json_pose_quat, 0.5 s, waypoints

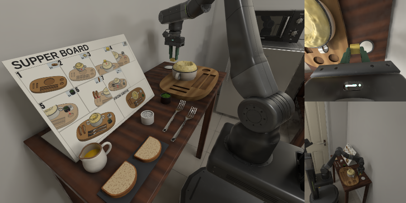R 567 -303 88, 0 -1 -100, 100 -5 0, 29. Base. Camera 122 530 365, 50 -67 -54, -81 -59 -2
{"arm": {"position": [0.567, -0.303, 0.088], "rotation": [0.004, 0.724, 0.690, -0.001], "gripper": 0.029}, "base": [0.000, 0.000, 0.000]}

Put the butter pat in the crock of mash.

{"arm": {"position": [0.468, -0.231, 0.138], "rotation": [0.002, 0.696, 0.718, 0.001], "gripper": 0.026}}
